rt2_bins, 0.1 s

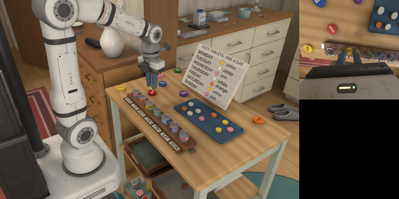R 413 62 103, 1 0 -100, 20 -98 0, 22. Base. Camera -87 -713 627, 45 71 -54, 84 -54 -2

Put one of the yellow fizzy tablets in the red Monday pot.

0 121 143 125 128 127 119 213 128 128 128
